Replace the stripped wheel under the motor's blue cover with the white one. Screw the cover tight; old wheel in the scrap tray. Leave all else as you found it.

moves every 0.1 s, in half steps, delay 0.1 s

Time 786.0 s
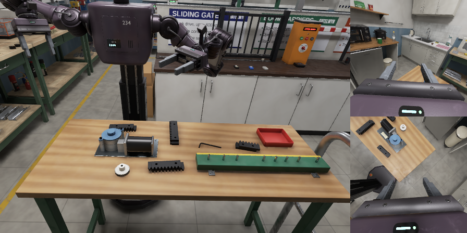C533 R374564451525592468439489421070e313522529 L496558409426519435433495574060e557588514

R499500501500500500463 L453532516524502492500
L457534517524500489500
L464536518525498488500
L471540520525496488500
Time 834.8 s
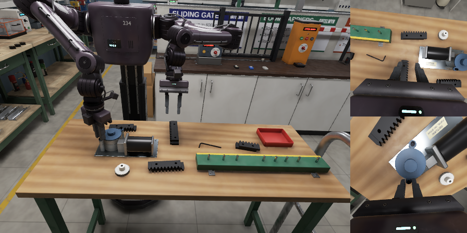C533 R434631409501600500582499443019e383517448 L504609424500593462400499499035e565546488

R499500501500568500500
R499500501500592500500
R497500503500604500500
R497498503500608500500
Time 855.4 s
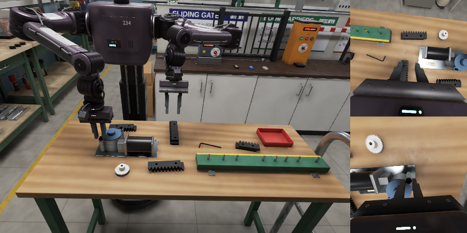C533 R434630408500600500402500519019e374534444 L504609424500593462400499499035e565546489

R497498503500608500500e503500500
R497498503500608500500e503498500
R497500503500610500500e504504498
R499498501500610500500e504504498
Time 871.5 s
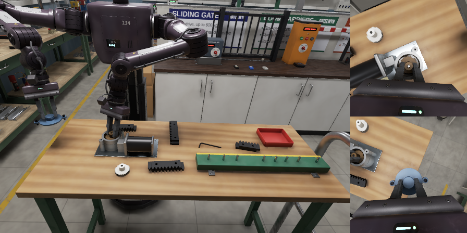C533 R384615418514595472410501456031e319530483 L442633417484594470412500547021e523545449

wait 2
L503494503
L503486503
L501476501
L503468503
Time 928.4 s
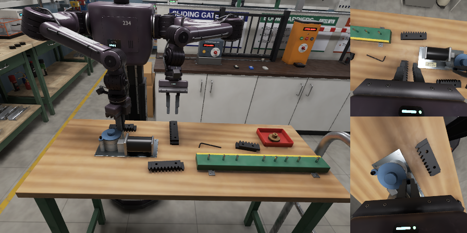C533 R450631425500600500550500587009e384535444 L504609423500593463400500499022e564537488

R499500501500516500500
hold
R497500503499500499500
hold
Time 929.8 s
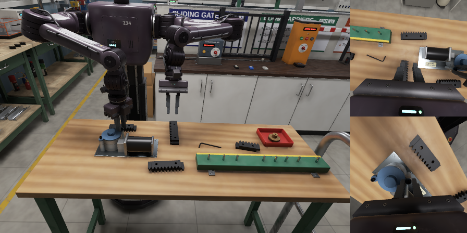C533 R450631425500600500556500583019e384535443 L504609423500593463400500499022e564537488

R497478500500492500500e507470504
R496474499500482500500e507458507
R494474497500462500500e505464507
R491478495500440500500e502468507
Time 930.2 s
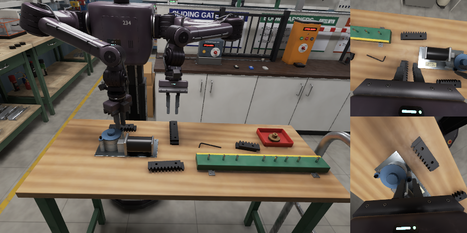C533 R450627425500600500550500586019e384529444 L504609423501593463400500499022e564537488

R488486492500420500500e500478506
R486494492500406500500
R485498489500400500500
R485498489500398500500
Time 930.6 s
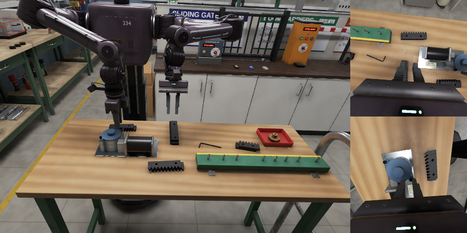C533 R448624423500600500495500600019e384524446 L504609423501593463400500499022e564537488

R485498489500396500500e510470510
R485498489500396500500e515468511
R485498489500398500500e515472511
R484498491500398500500e512474511
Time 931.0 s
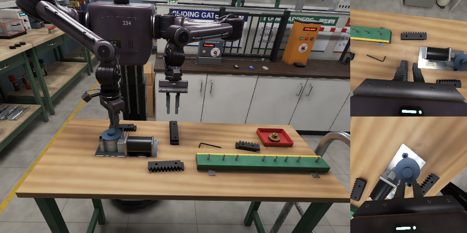C533 R445624420500600500420500559019e386515448 L504609423500593463400500499022e564537488

R484498491500396500500
R485498489499396499500e504492504
R485498489499396499500e493508496
R484498491500398500500e491510495
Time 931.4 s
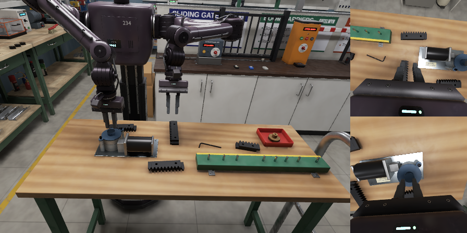C533 R442624417500600500401500485019e386513450 L504609423500593463400500499022e564537488

R485498489500398500500e494510495
R485498489500396500500e494512495
R485498489500396500500e496510496
R487498491500396500500e494508497
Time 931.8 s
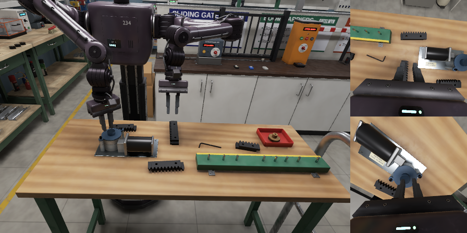C533 R440624414500600500433500426019e385514449 L504609423501593463400500499022e564537488

R487498491500396500500e493510496
R485498489500396500500e496508496
R484498488500396500500e497506497
R485500489500398500500e497508497
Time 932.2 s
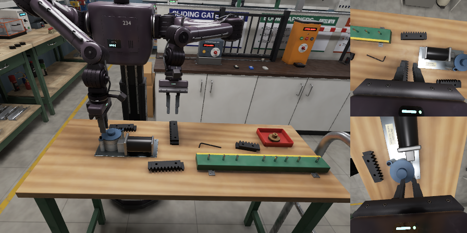C533 R437624411500600500516500401019e382515449 L504609423500593463400500499022e564537488

R486502492500406500500e503502500
R487504493500418500500
R491510495500438500500
R494516497500458500500
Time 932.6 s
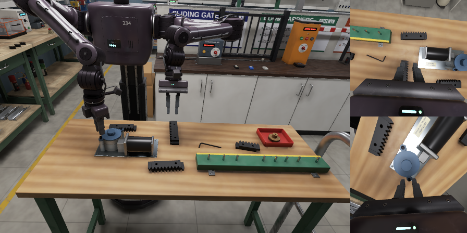C533 R434625409500600500574500432019e383514449 L504609423501593463400500499022e564537488

R494520500500478500500
R496520502500492500500
R497514503
R499508501499500499481
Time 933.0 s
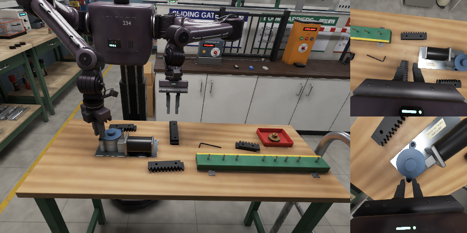C533 R434629408500600500583500444019e384515449 L504609423500593463400500499022e564537488

hold
R497500503
hold
hold
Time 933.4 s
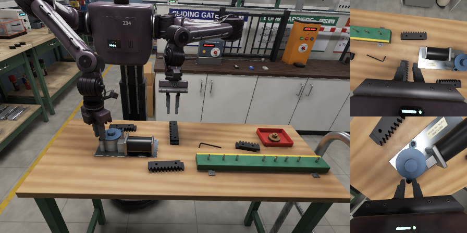C533 R434630408500600500583500444015e384516448 L504609423501593463400500499022e564537488

hold
hold
hold
R497500503500534500500
R497500503500572500500e484534488
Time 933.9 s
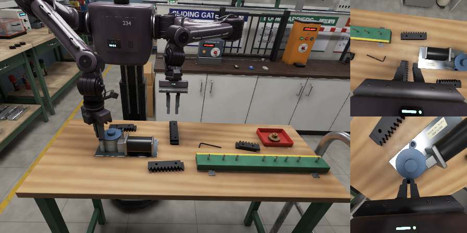C533 R434630408500600500581500441008e384517448 L504609423500593463400500499022e564537488

R497500503500592500500e475546485
R497500503501604499500
R497500503501608499500
R497500503500608500500
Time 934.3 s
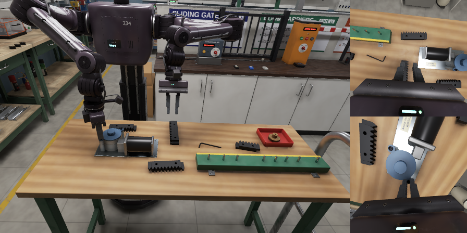C533 R434630408500600500521500402008e378525446 L504609423500593463400500499022e564537488

R497500503500610500500
R497500503500610500500
R497500503500608500500e498522496
R497500503500608500500
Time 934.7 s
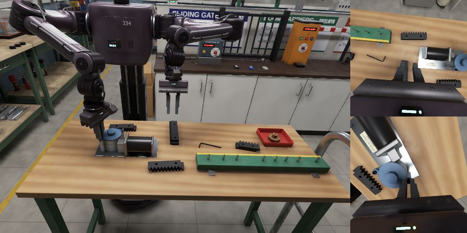C533 R434630408500600500442500418008e375531445 L504609423500593463400500499022e564537488

R497500503500610500500
R497500503500610500500e500522497
R497500503500608500500e506498500
R497500503500608500500e506496500
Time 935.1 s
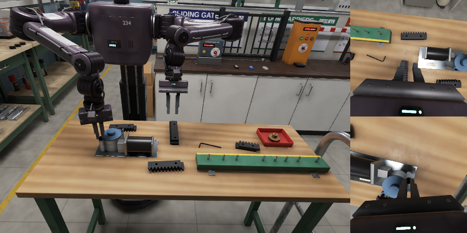C533 R434630408500600500401500488008e374534444 L504609423501593463400500499022e564537488

R497500503500610500500e507504498
R497500503500610500500e504508498
R497500503500608500500e507506498
R497500503500610500500e506498500
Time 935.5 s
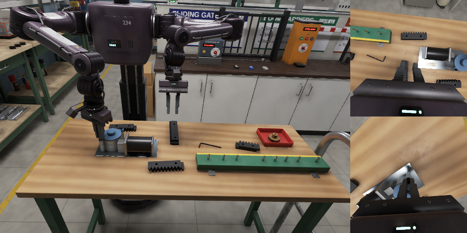C533 R434630408500600500418500557008e374534444 L504609423500593463400500499022e564537488

R497500503500610500500e506500500
R497500503500608500500e506500500
R497500503500608500500e507504498
R497500503500610500500e504504498
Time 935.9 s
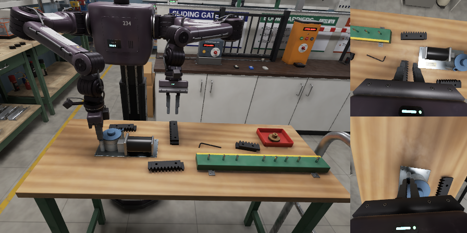C533 R434630408500600500497500600008e374534444 L504609423500593463400500499022e564537488

R497500503500610500500e504506498
R497500503500608500500e503502500
R497500503500608500500e506500500
R497500503500608500511e504508498
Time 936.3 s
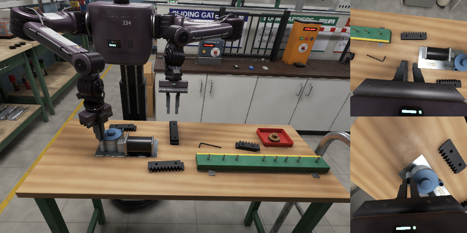C533 R434630408500600500564500577008e374534444 L504609423501593463400500499022e564537488

R499500501500598500500
R499500501500582500500e499516499
R497500503499548499500
R499500501500510500500
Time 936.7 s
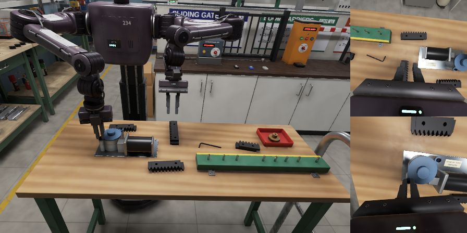C533 R434630408500600500599500514010e374537444 L504609423501593463400500499022e564537488

R500498503500468500500
R500498503500432500500
R497498503500408500500
R497498503500396500500e511470502
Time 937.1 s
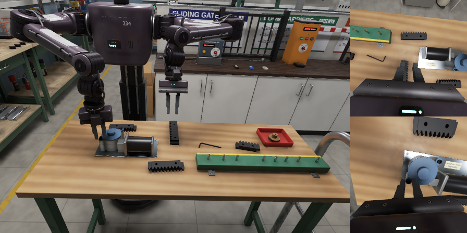C533 R434630408500600500591500541019e374535444 L504609423500593463400500499022e564537488

R497498503500392500500
R499498501500392500500
R499500501500392500500e519472504
R497498500500390500500
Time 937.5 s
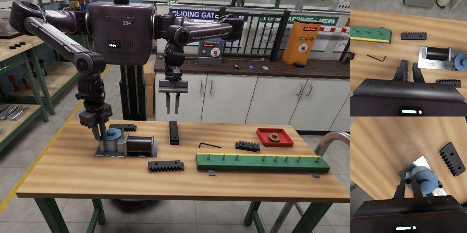C533 R434630409500600500542500591019e376530445 L504609423501593463400500499022e564537488

R497498503500390500500
R497498503500390500500
R497498503500392500500
R499498501500392497500e507494501
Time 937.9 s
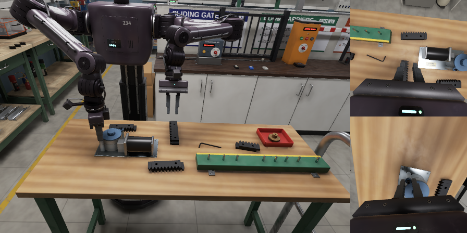C533 R434630408499600500461500592019e380523446 L504609423501593463400500499022e564537488

R499498501501390499500e501504499
R497498503500392500500e504506498
R497500503500390500500e503502500
R499500501499390499500e506500500
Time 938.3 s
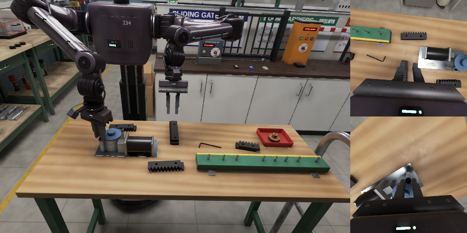C533 R434630408500600500403500523019e381522446 L504609423501593463400500499022e564537488

R499498501499390499500e506500500
R497498503500392500500e501506499
R497498503500392500500e503508497
R497498503500392500500e504504498
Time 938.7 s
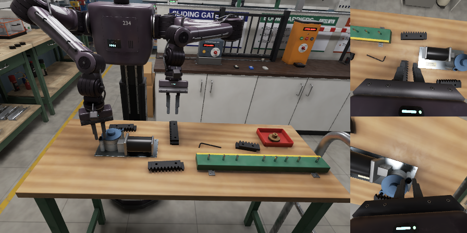C533 R434630408500600500417500444019e380522446 L504609423500593463400500499022e564537488

R499498501500390500500e506500500
R499500501500390500500e501504499
R497500503500390500500e504504498
R497500503500390500500e504498501
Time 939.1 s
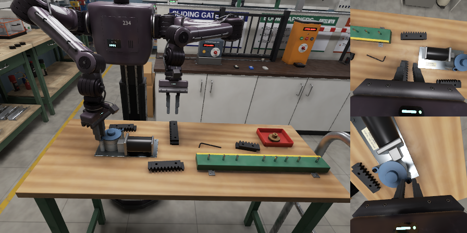C533 R434630408500600500486500401019e381522446 L504609423500593463400500499022e564537488

R499498501500392500500e503500500
R499496501500394500481
R497498503500402500500
R499500504500418500500
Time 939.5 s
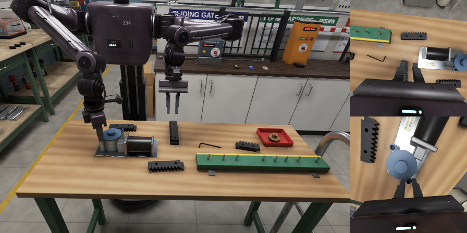C533 R434630408500600500563500422019e383519447 L504609423501593463400500499022e564536488

R499498501500452500500
R497498503
hold
hold
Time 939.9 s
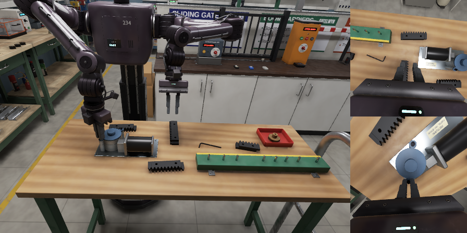C533 R434630408500600500583500444008e384517448 L504609423500593463400500499022e564537488

hold
hold
R497500503500534500500
R497500503500570500500
R497500503501592499500
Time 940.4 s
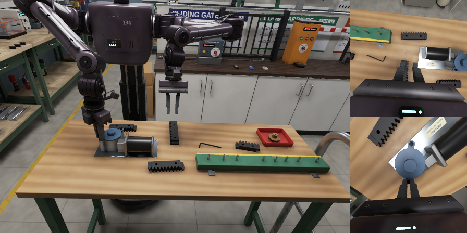C533 R434630408499600500571500430008e382519447 L504609423500593463400500499022e564537488

R497500503500604497500
R497500503500610500500
R497500503500610500500
R497500503500608500500
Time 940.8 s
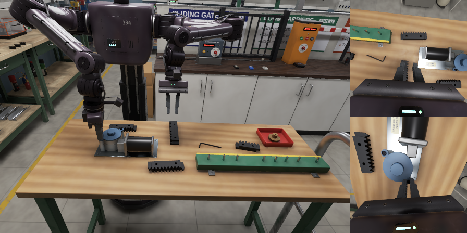C533 R434630408500600500511500401008e379524446 L504609423500593463400500499022e564537488

R497500503500608500500
R497500503500610500500
R497500503500610500500
R497500503500608500500e497524497
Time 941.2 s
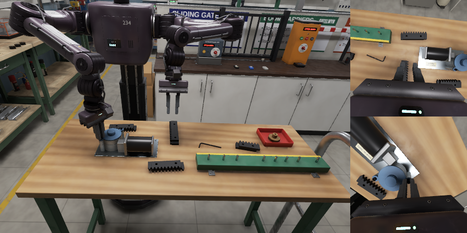C533 R434630408500600500427500432008e375533444 L504609423500593463400500499022e564537488

R497500503500608500500e504510498
R497500503500608500500e504508498
R497500503500610500500e504506498
R497500503500610500500e506498500
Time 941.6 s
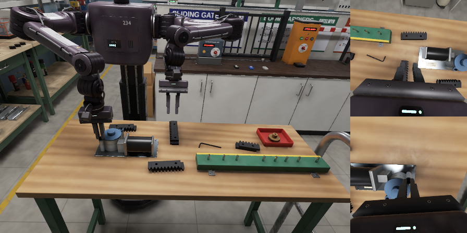C533 R434630408500600500400500498008e374535444 L504609423500593463400500499022e564537488

R497500503500608500500e506500500
R497500503500610500500e506500500
R497500503500610500500e507504498
R497500503500608500500e507504498
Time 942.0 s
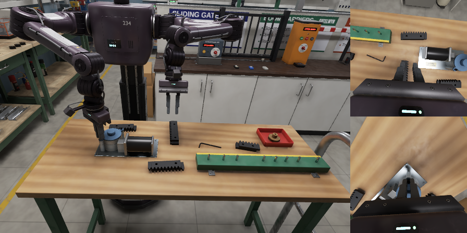C533 R434630408500600500431500573008e374534444 L504609423500593463400500499022e564537488

R497500503500608500500e504508498
R497500503500610500500e507506498
R497500503500610500500e506498500
R497500503500610500500e506500500
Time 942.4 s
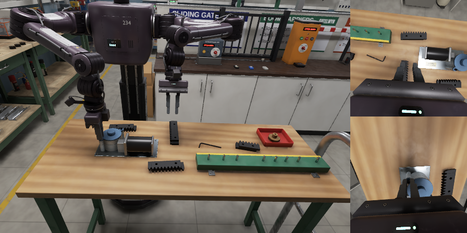C533 R434630408500600500507500600008e374535444 L504609423500593463400500499022e564536488

R497500503500608500500e506498500
R497500503500608500500e504504498
R497500503500608500511e507504498
R497500503500598500500
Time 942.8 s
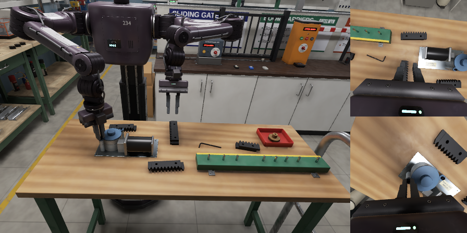C533 R434630408500600500579500562008e374534444 L504609423500593463400500499022e564537488

R497500503500582500500
R497500503500548500500
R497500503500510500500
R500498503499468499500e508490500
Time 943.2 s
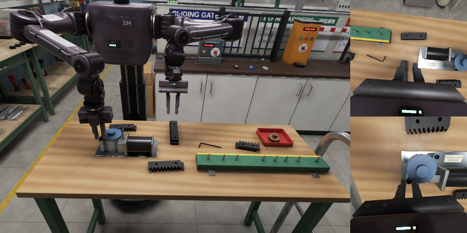C533 R433631408500600500600500508019e373537444 L504609423501593463400500499022e564537488

R500498503499432499500
R499498501500408500500e516476501
R499498501500396500500
R499496501500392500500
